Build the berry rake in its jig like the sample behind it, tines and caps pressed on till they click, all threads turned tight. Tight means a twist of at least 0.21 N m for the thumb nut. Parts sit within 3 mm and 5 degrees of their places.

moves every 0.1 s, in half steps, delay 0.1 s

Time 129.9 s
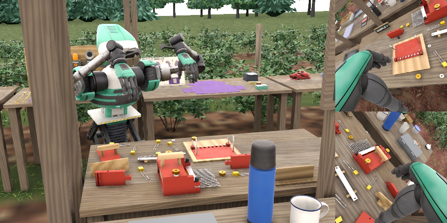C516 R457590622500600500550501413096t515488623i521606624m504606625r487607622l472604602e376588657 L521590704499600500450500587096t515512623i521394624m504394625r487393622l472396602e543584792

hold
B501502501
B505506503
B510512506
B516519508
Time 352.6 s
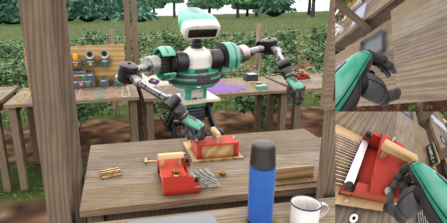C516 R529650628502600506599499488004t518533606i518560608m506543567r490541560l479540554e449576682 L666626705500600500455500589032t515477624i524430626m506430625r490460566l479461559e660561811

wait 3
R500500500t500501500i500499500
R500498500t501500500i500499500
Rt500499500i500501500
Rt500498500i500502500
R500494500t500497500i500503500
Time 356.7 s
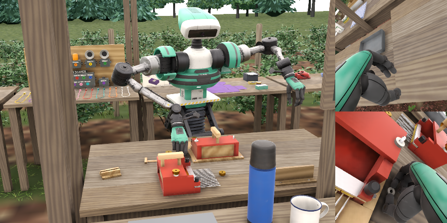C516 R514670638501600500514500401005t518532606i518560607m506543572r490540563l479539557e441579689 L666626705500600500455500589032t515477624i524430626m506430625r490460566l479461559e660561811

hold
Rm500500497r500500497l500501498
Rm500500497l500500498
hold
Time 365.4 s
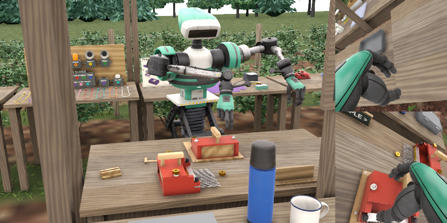C516 R566633642503600509495509400072t515503624i524588625m507590625r490540566l479539560e479566671 L666626705500600500455500589032t515477624i524430626m506430625r490460566l479461559e660561811

R449514557495426495500t500513500i500490500m500488500e387508529
R449520557496424497500t500505500i500495500m500495500e392514536
R449518555496424497500t500503500i500496500m500495500
R449516555496424497500t500503500m500497500
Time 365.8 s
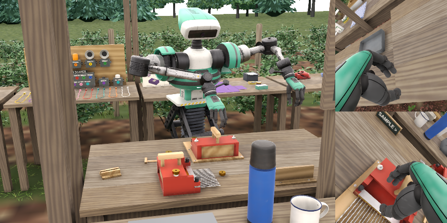C516 R556636654502600506546505411048t515515624i524577625m507578625r490540566l479539560e457568678 L666626705500600500455500589032t515477624i524430626m506430625r490460566l479461559e660561811

R447520559496426499500t500499500i500499500m499500500
R449520559496426499500t500505500i500497500m500498500r500500499l500500499
R449522557496424499500t500501500i499500500m500499500r499500500l500501500
R449526557498424498500t500503500i500498500r499500500l500500499
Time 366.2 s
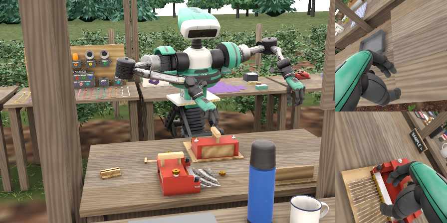C516 R546639665501600503584501445043t515517624i524574625m506576625r490540565l479539559e441572689 L666626705500600500455500589032t515477624i524430626m506430625r490460566l479461559e660561811

R447534561498424500500i500501500r500500501l500500501
R448542565496426501500e467510539
R448564565496430501500
R455578558498440502500
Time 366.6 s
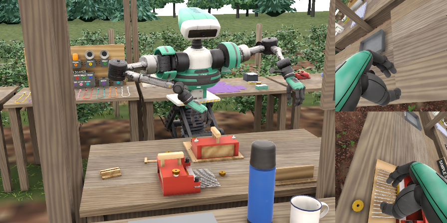C516 R535646678501600500600499494042t515519624i524575625m506575625r490540566l479539560e433575698 L666626705500600500455500589032t515477624i524430626m506430625r490460566l479461559e660561811

R471582538500464502500
R490568515500484502500
R498542502
hold
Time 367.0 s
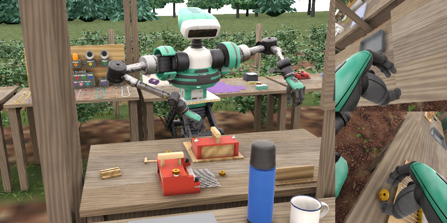C516 R531661684500600500599500516042t515519624i524575625m506575625r490540566l479539560e434578696 L666626705500600500455500589032t515477624i524430626m506430625r490460566l479461559e660561811

hold
hold
R500506498t500505500i500494500m500495500
R500512498t500511500i500488500m500489500
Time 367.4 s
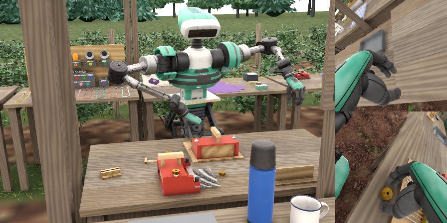C516 R530662684500600500599500516042t515519624i524575625m506575625r490540566l479539560e434578696 L666626705500600500455500589032t515477624i524430626m506430625r490460566l479461559e660561811

R500514498t500512500i500488500m500488500
R500512500t500510500i500494500m500490500
Rt500499500m500495500
Rt500503499i499497499m500500499r500500499l500500499
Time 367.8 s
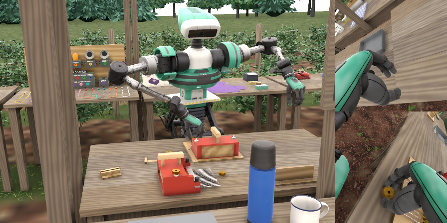C516 R531665684500600500599500516022t515528625i524565626m506564626r490540566l479539560e435578695 L666626705500600500455500589032t515477624i524430626m506430625r490460566l479461559e660561811

Rt501507497i499495498m500498498r500500498l500500498
R500502500t501511497i499495498r500500497l501500497
Rt501508498i499496499r500500497
Rt501508498i499495499r500500497l501501497
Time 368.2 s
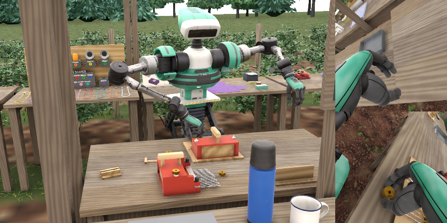C516 R530665684500600500599500516021t515528624i524564625m506564625r490540564l479539558e435578695 L666626705500600500455500589032t515477624i524430626m506430625r490460566l479461559e660561811

Rr500500497
Rr500500497l501500498
Rr500500497l500500498
hold
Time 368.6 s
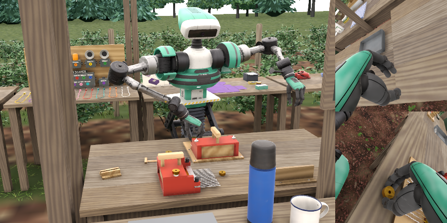C516 R531665684500600500599500516021t515528624i524564625m506564625r490540560l479540554e435578695 L666626705500600500455500589032t515477624i524430626m506430625r490460566l479461559e660561811

Rr500501497l500500498
R499486494500498500500
R500460484500492500500l500501498
R499438458500478500500
R498428424498458502500t500508498m500497499r499501499
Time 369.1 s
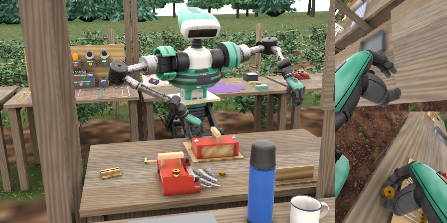C516 R531660682500600500598500519021t515528624i524564625m506564625r490541557l479540552e435577695 L666626705500600500455500589032t515477624i524430626m506430625r490460566l479461559e660561811

R499428395500442502500t500509498i499494498l500501499
R501430381500434500500t501511498i499493498m500496499r500501499
R500434375500432500500r500502499
R498436375500430500500e598482431
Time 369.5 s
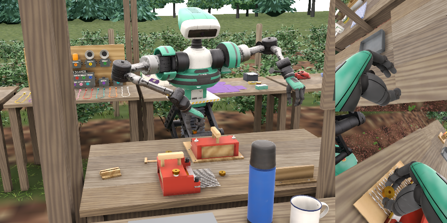C516 R530646661499600499583501555021t515528624i524564625m506564625r490542556l478542551e446574685 L666626705500600500455500589032t515477624i524430626m506430625r490460566l479461559e660561811

R498444377500430502500e613482435
R499456379498432502500e629488439
R499478395498442502500
R499512428498460502500
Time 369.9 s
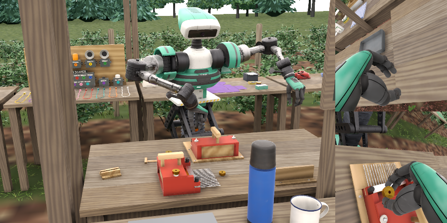C516 R529636637500600499549501587021t515528624i524564625m506564625r490543556l478542551e469572673 L666626705500600500455500589032t515477624i524430626m506430625r490460566l479461559e660561811

R499536460498476502500
R498530482
hold
hold
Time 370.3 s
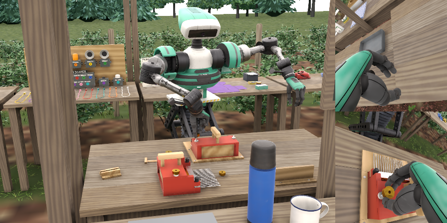C516 R529640629500600499536501593021t515528624i524564625m506564625r490543556l478542551e478575671 L666626705500600500455500589032t515477624i524430626m506430625r490460566l479461559e660561811

hold
R498502500
R498506498
R498508498
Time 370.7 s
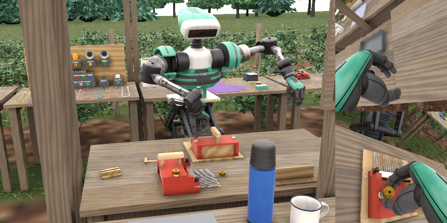C516 R529641630500600498536502593021t515528624i524564625m506564625r490543556l478542551e478575671 L666626705500600500455500589032t515477624i524430626m506430625r490460566l479461559e660561811

R500508498
R500508500
R500508500
R500506500
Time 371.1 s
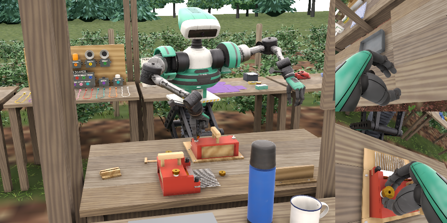C516 R529643629500600498536502593021t515528624i524564625m506564625r490543556l478542551e478576671 L666626705500600500455500589032t515477624i524430626m506430625r490460566l479461559e660561811

R500504500
hold
hold
R500500500500520500500t502513496i499492498m499495498
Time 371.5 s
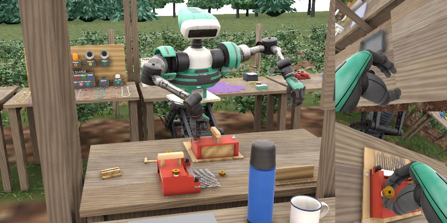C516 R529643629500600498536502593021t515528624i524564625m506564625r490543556l478542551e478577671 L666626705500600500455500589032t515477624i524430626m506430625r490460566l479461559e660561811

R500500500500542500500t502514496
R498500500500574498500e426490518
R498500502500600498500
R496498502502618498500
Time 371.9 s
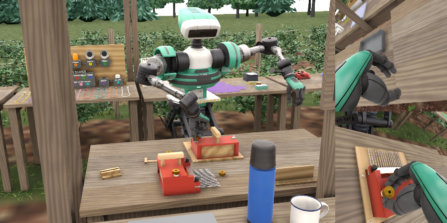C516 R529643629499600498566502575020t515529624i524564625m506564625r490543556l478542551e466575674 L666626705500600500455500589032t515477624i524430626m506430625r490460566l479461559e660561811

R496498502502620498500e393484550
R498500502500614498500
R498500502500608498500
R498500500500598498500e447476539
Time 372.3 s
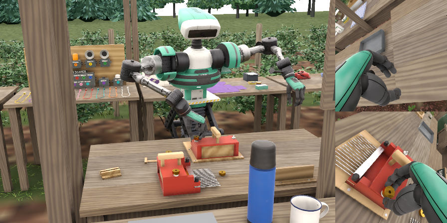C516 R529643629499600500600501505020t514529624i524564626m506564625r490543556l478542551e448572683 L666626705500600500455500589032t515477624i524430626m506430625r490460566l479461559e660561811

R498500500500586498500
R500500500500576500500
R500500502500572500500e489488511
R500500502500574500500e491508509
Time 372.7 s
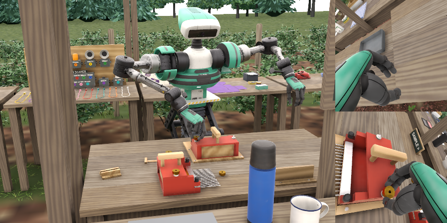C516 R529643630500600501586501450020t514529624i524564626m506564625r490543556l478542551e443568687 L666626705500600500455500589032t515477624i524430626m506430625r490460566l479461559e660561811

R500500500500576500500
R500500500500580500500
R500500500498592500500
R502500500498604500500
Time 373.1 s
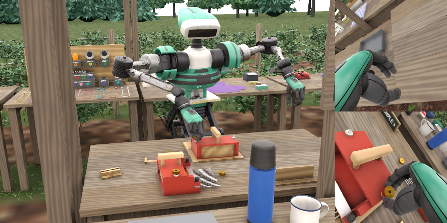C516 R529643630500600501550500413020t514529624i524564626m506564625r490543556l478542551e444570686 L666626705500600500455500589032t515477624i524430626m506430625r490460566l479461559e660561811

R502500500500614500500
R502500500500620500500
R502500500500622502500t504513496e600502447
R500500498500622502500
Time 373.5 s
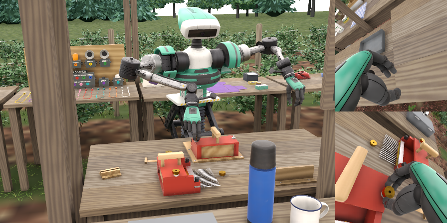C516 R529644630501600500474500403020t514529624i524564626m506564625r490543556l478542551e459571677 L666626705500600500455500589032t515477624i524430626m506430625r490460566l479461559e660561811

R500500498502622502500e602508463
R502500498502622502500
R502498498502622502500
R500500500502618500500e583510485
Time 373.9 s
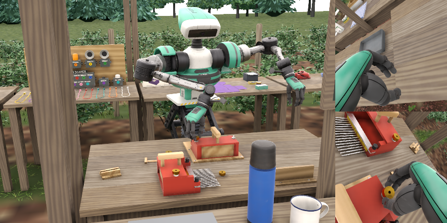C516 R529644629500600499412500453020t515528624i524563625m506563625r490543556l478542551e478574671 L666626705500600500455500589032t515477624i524430626m506430625r490460566l479461559e660561811

R500500500502600500500e570482493
R500498500502576500500e554470497
R502498500502544500500
hold
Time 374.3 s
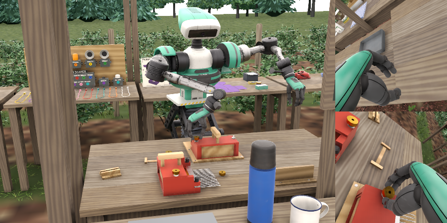C516 R529643629500600499401500514020t515528624i524563625m506563625r490543556l478542551e488571670 L666626705500600500455500589032t515477624i524430626m506430625r490460566l479461559e660561811

hold
hold
hold
R500500500500482500500t501507499i499496499m500498500
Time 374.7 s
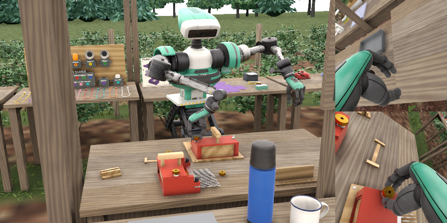C516 R529643629500600500401500517020t515529624i524564626m506564625r490543556l478542551e489571670 L666626705500600500455500589032t515477624i524430626m506430625r490460566l479461559e660561811

R500500500500460500500t500499500i500499500m500499500
R500498500500428500500i500501500m500501500e464474505
R498500500500402500500t500498500i500501500m500502500
R498500502500386500500t500498500i500502500m500503500
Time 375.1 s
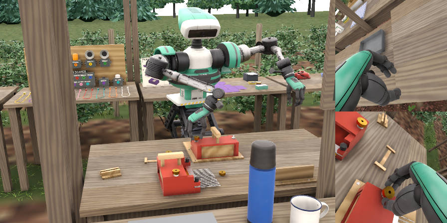C516 R529643629500600500404500473024t515527624i524566626m505565625r490543556l478542551e482567671 L666626705500600500455500589032t515477624i524430626m506430625r490460566l479461559e660561811

R498500502500384500500t500497500i500502500m500503500e420470518
R500500502500384500500i500503500
R500500502500384500500t500499500i500503500m500502500r500498503l500498504
R499502504500384500500r500497504l500499503
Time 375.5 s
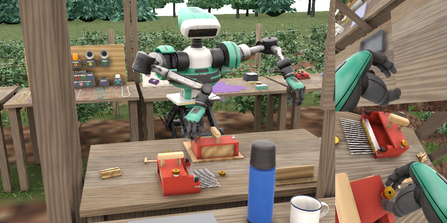C516 R529644630500600500453500412029t515524624i524568626m505568625r490543556l478541552e466563675 L666626705500600500455500589032t515477624i524430626m506430625r490460566l479461559e660561811

R498498500500384500500m501501500r500499505l501498506
R496500499500384500500m501501500r500499503
R496500499500388500500l500500503
R496500499500400500500r500500502l500500502
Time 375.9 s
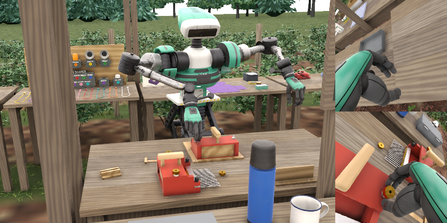C516 R529644630499600500530501405030t515524624i524570626m506569625r490540562l478539557e448566684 L666626705500600500455500589032t515477624i524430626m506430625r490460566l479461559e660561811

R498498498502414498500r500500502
R498498496502422498500r500500502
R498500496502426498500r500500502l501500501
R498500496500428500500r500500502e494522503
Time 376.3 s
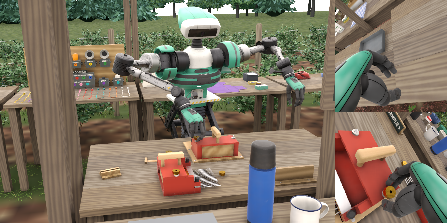C516 R529644630499600500577501436030t515524624i524570626m506570625r490540564l478539559e443567688 L666626705500600500455500589032t515477624i524430626m506430625r490460566l479461559e660561811

R498500498500430500500r500500502
R498500498500424500500
R502498498500416498500
R502500500500408498500
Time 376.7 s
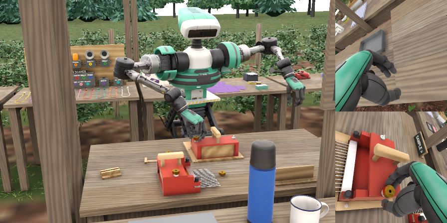C516 R528644629499600500598501482030t515524624i524570626m506570625r490540566l479539559e446572685 L666626705500600500455500589032t515477624i524430626m506430625r490460566l479461559e660561811

R502500502500398498500
R502500500500388500500e582516451
R502500500500384500500
R502500500500382500500
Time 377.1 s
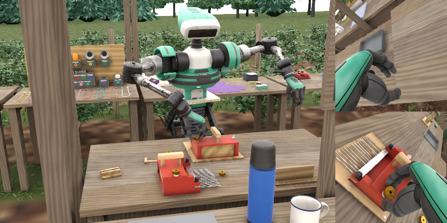C516 R529644629500600500585500552030t515524624i524570626m506570625r490540566l479539559e460576676 L666626705500600500455500589032t515477624i524430626m506430625r490460566l479461559e660561811

R500500500500382502500e620510460
R502500500500382502500
R500500498498382502500
R500502500498382502500e601498489
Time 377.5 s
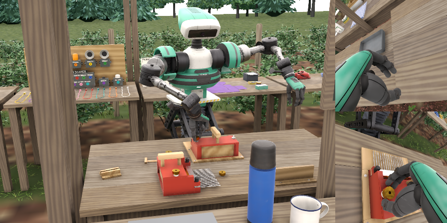C516 R529644629501600500521499598030t515524624i524570626m506570625r490540566l479539559e482579670 L666626705500600500455500589032t515477624i524430626m506430625r490460566l479461559e660561811

R500498500498384502500
R500496500499388504500
R498498498499406504500
R498500498496430502500e512478500
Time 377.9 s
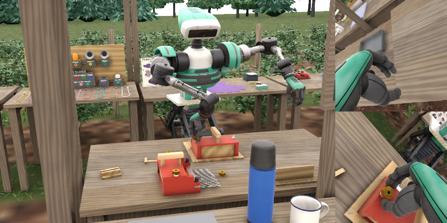C516 R529644630501600501450499586030t515524624i524570626m506570625r490540566l479539559e494577670 L666626705500600500455500589032t515477624i524430626m506430625r490460566l479461559e660561811

R498500498496462502500
R498498498498484502500
hold
R500500498
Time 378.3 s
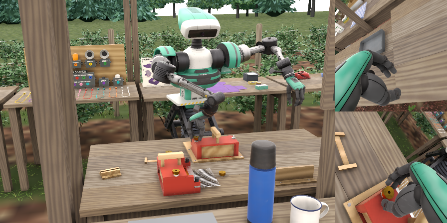C516 R529644630500600500435500576030t515524624i524570626m506570625r490540566l479539559e495575670 L666626705500600500455500589032t515477624i524430626m506430625r490460566l479461559e660561811

hold
Ri500497499
Rt500504500i500493499m500495500
R500498500i500494500
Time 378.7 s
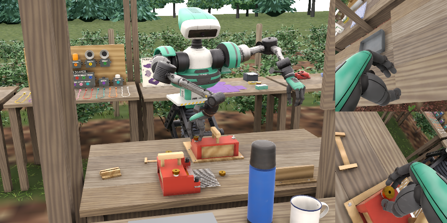C516 R529644629500600500435500576028t515525624i524567625m506569625r490540566l479539559e495575670 L666626705500600500455500589032t515477624i524430626m506430625r490460566l479461559e660561811

R500498498t500504500i500496500m500495500
R500498498500502500500t500499500i500501500m500495500
R500500498500512500500t500501500i499498500m500499500
R500500498500530500500t501507499i499495499m500497499r500500499l500500499
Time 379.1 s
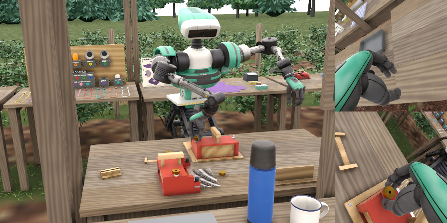C516 R529644629500600500438500578024t515526624i524565626m506564626r490540566l479539559e495575670 L666626705500600500455500589032t515477624i524430626m506430625r490460566l479461559e660561811

R500500498500558498500t501511498i499493499m500496498r500500497l500500497
R500500500500588498500t500506499i500496499m500497499
R498500500500610500500t500505498i499495498m499496498r500500497e454512500
R498500500500616500500t500507498m499495498r500500497l501501498
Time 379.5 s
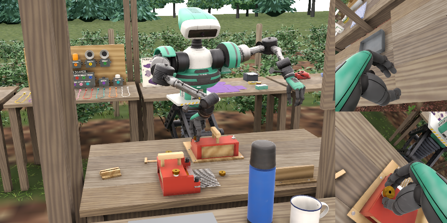C516 R529644629500600500497500600021t515528624i524563625m506565625r490540562l479539556e491578670 L666626705500600500455500589032t515477624i524430626m506430625r490460566l479461559e660561811

R498500500500616500500t501508498l501501498
R498500502500616498500t502509498i499494499m500494498r500500497l501501498e389494514
R498498500500616498500t502511497i499494498l500500498
R498498500500618500500t502512497i499493498m500493497r500501497l500500498
